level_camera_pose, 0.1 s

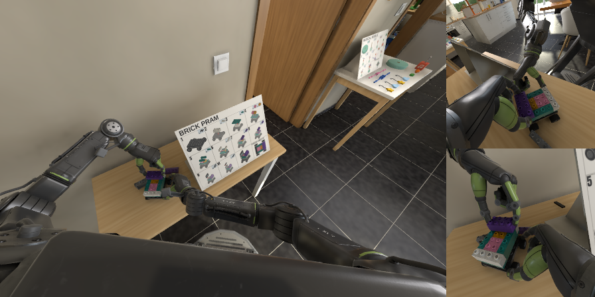R -243 632 250, -73 68 -1, -2 0 100, 51, tips 17 3 124, 17 93 125, 7 44 66, -10 42 59, -21 41 54. L -287 561 283, 0 94 -34, -100 -1 -2, 38, tips 14 -11 124, 14 -83 125, 6 -45 63, -10 -43 56, -22 -42 51. Base. Camera 1424, 0 81 59, 100 0 0
R439658312427568499498500600051t500500500i500500500m500500500r500500500l500500500 L428640321500594466400499498038t500500500i500500500m500500500r500500500l500500500 B500500500

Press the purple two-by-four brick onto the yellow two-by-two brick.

R439659312428569499498500600036t495504501i499496501l500500499 L428640321500594466400499498023t502467493i504532493
